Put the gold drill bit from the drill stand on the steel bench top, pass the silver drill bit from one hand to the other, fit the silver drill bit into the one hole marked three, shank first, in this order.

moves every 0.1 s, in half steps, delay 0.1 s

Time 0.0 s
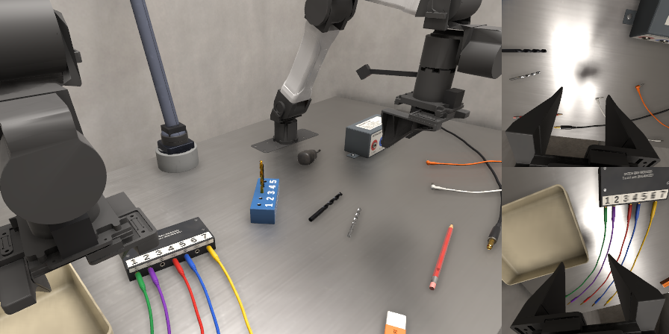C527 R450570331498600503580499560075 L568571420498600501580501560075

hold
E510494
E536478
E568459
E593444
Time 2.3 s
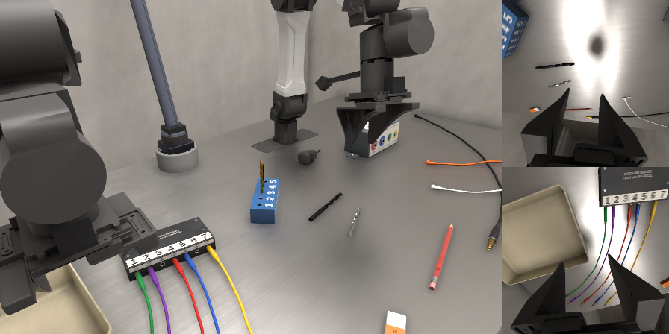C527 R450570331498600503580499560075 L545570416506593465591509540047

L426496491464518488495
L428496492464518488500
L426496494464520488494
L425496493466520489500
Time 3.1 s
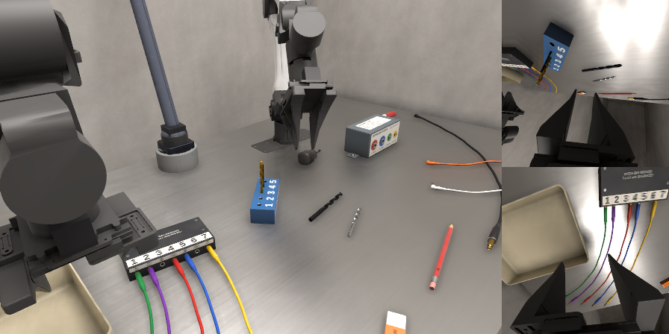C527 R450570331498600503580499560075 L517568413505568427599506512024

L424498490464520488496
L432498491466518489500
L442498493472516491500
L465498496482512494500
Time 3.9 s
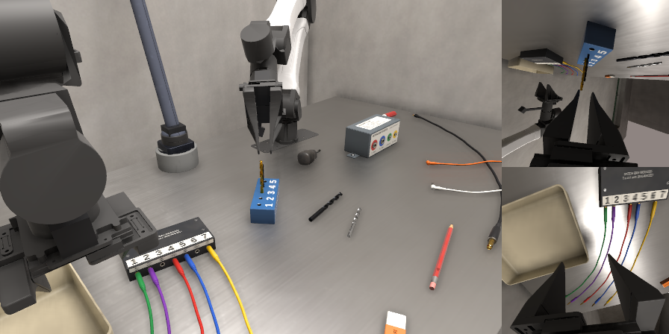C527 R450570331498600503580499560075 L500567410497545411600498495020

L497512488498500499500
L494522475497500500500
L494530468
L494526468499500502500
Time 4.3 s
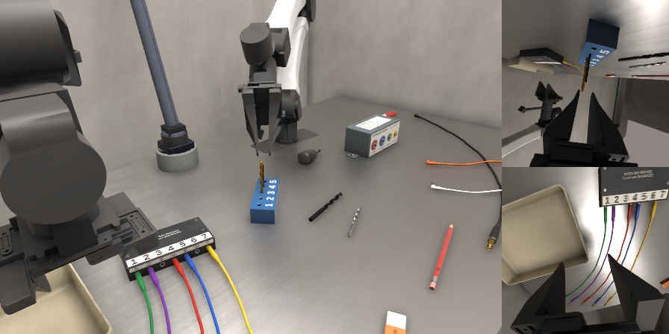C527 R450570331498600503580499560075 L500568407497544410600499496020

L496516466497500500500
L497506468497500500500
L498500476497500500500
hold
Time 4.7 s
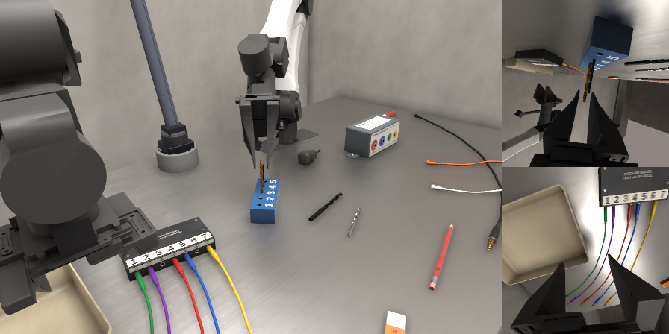C527 R450570331498600503580499560075 L499572402497543410600499496020

hold
hold
L499488489496502502480
hold
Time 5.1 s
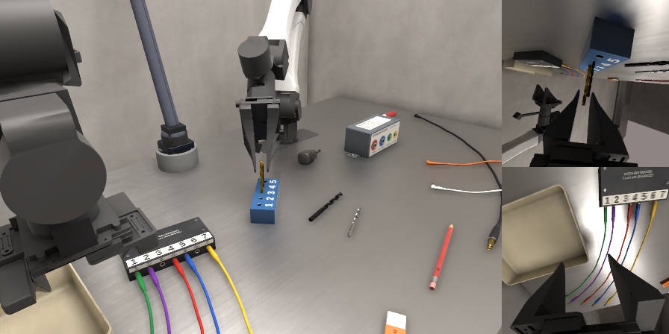C527 R450570331498600503580499560075 L499572402496543410600499496011

L497488490
L497488490496500499500
L497476490494500501500
L501452488492500501500
L499434489489500501500
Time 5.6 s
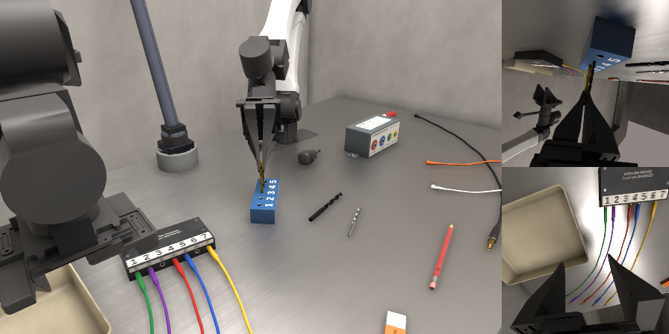C527 R450570331498600503580499560075 L499571401496543410600500495005

L500428490
L502430491
L498430496494500501500
L500440497
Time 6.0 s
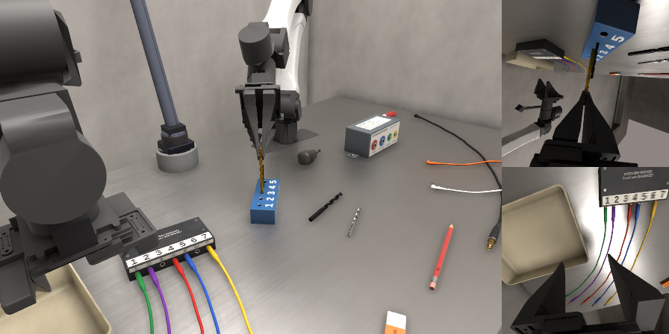C527 R450570331498600503580499560075 L499563401496542409600500495005

L503462500
hold
hold
hold
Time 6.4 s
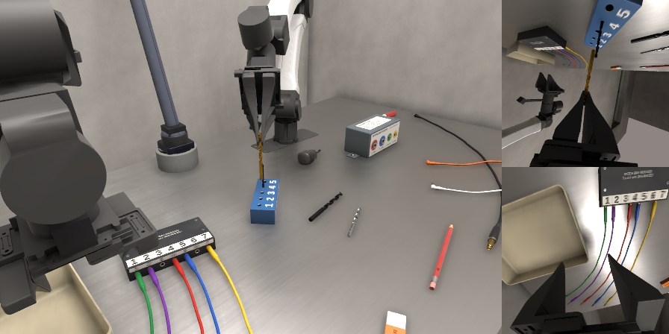C527 R450570331498600503580499560075 L499558401495541409600500495005

L500458497
L502434497497502500500
L517426501508504496500
L533444510522508491500
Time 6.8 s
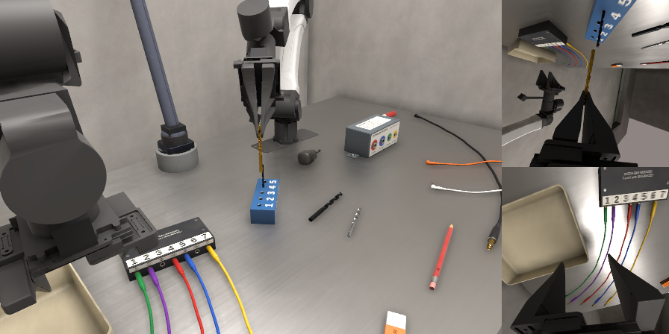C527 R450570331498600503580499560075 L499551401494544410600499494005

L549468515533508487500
L555492517538508486500
L557504518539510485500
L555504520538510486500
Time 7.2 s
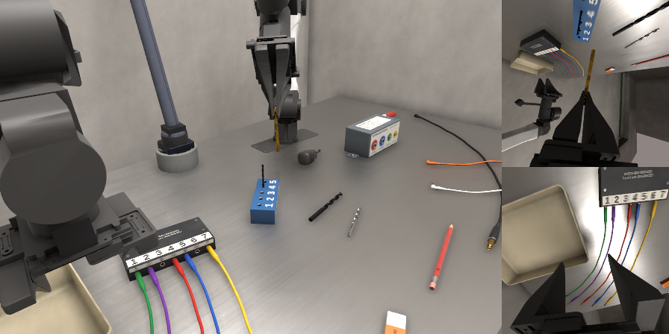C527 R450570331498600503580499560075 L509549405495563423599493487005

L555500520538510486500
L555502517538510486500
L558506517538512486500
L558512517538510486500
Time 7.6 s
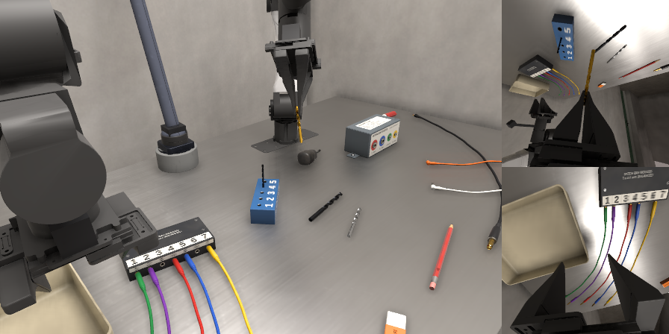C527 R450570331498600503580499560075 L519550408497581442597488478005

L559516518538510486500
L561522519539510485500
L564526519539510485500
L564532519539508485500
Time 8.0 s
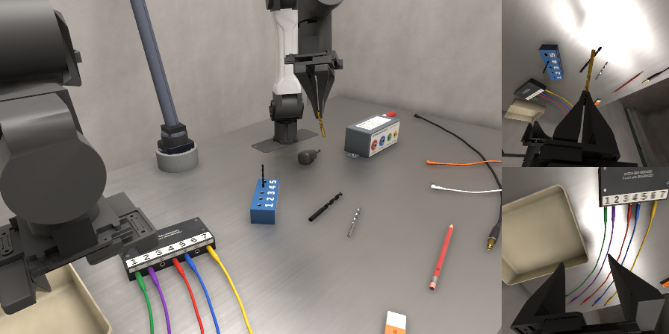C527 R450570331498600503580499560075 L530555412502593464594486469005

L564538519541508486500
L563544520541510486500
L561552526541510486500
L560560531542510484500
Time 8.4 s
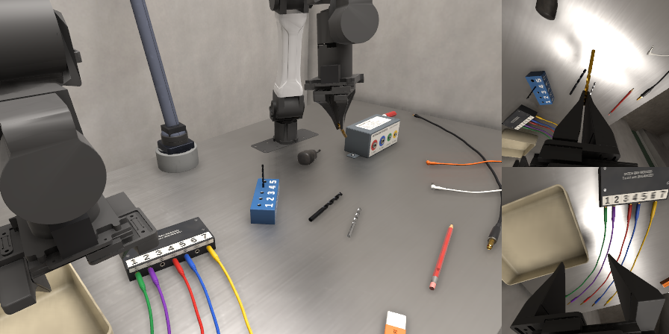C527 R450570331498600503580499560075 L541563416508599489591488460005

L558566529544510486500
L559570528545510487500
L561570526545510487500
L562568525544512486500
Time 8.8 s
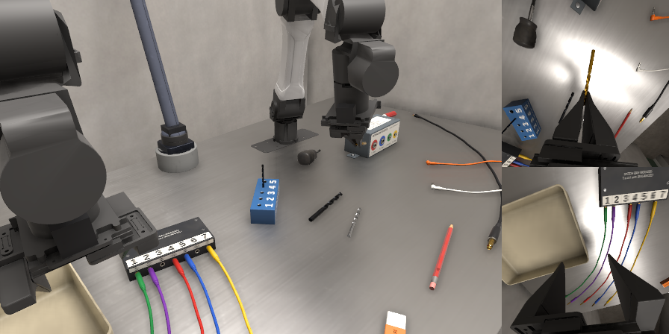C527 R450570331498600503580499560075 L552575420518598513587491452005

L556564523541510486500
L551564519535510487500
L541562516527506491500
L529558512516504495500
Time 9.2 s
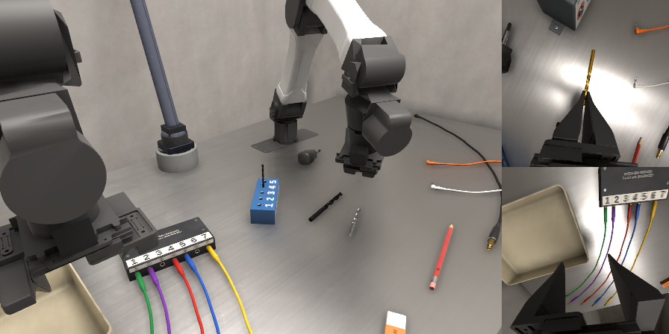C527 R450570331498600503580499560075 L560587423526591533584496445005

L516556509510502497500
L508554509
L506540509506502499500
hold
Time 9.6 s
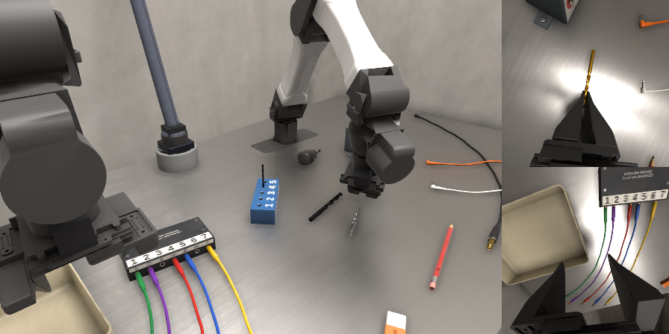C527 R450570331498600503580499560075 L562594423527590535583496445005

hold
hold
L500500500500500500500
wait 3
L500502500500500500515
hold
hold
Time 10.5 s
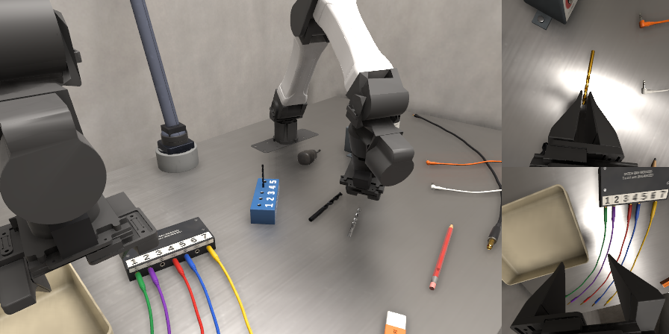C527 R450570331498600503580499560075 L562594423529589534583495444020

hold
L498502503
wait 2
L496468495499500502500
L493440482492500501504
L480440454482498507500
L462460425473494515509
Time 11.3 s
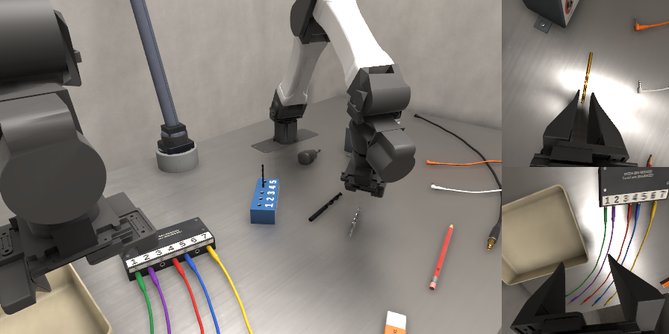C527 R450570331498600503580499560075 L562590423528589535583495444020

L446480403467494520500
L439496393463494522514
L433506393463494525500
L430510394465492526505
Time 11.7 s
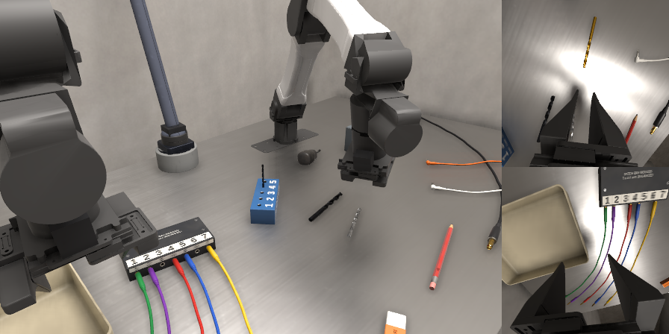C527 R450570331499600503580499560075 L553585404516598513585493448034

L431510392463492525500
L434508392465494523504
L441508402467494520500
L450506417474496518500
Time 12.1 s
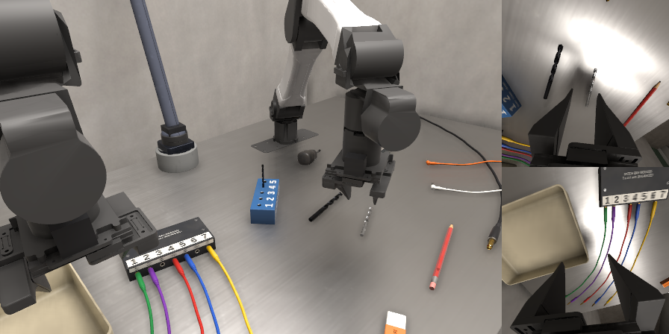C527 R450570331498600503580499560075 L541586385500600491588495453042

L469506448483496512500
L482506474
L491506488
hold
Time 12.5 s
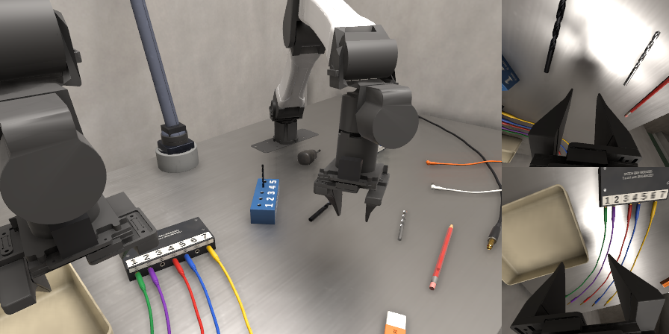C527 R450570331499600503580499560075 L536586378495598481590496456042

L498506493
L520506493
L547506491502500501500
L576508490
L593508491
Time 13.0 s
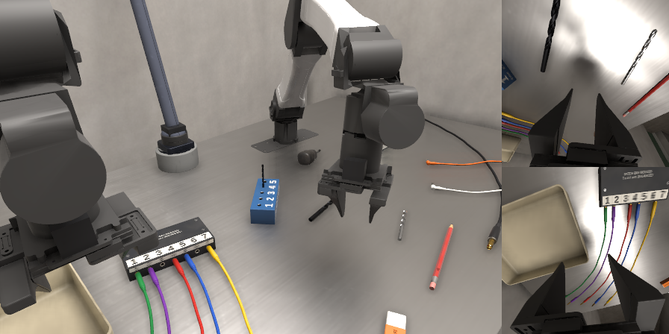C527 R450570331499600503580499560075 L541587377495598481590496456042

L589508493503502500500
L569506495
L540506498
hold
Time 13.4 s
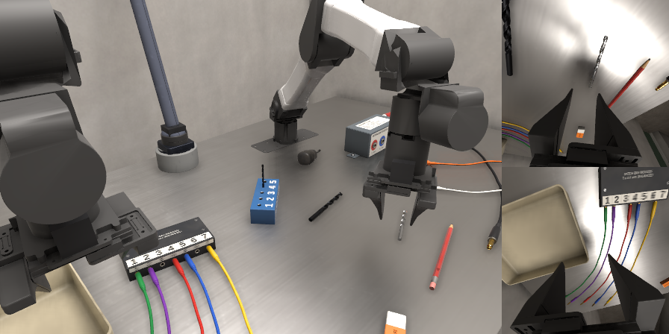C527 R450570331498600503580499560075 L556587375496598481589495455042

hold
hold
L493526500502502504485
L487544497502504504480
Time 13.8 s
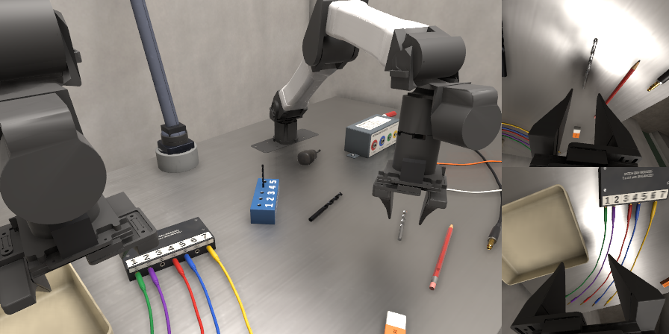C527 R450570331499600503580499560075 L557587375496598481589495455042

L490556500
L490552503505504504500
L492546501
L492542501
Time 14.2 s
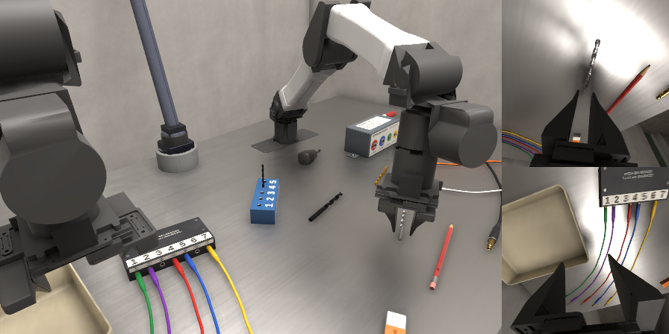C527 R450570331499600503580499560075 L556594374495598481589496455022

L490534503
hold
L490528503503502502478
hold
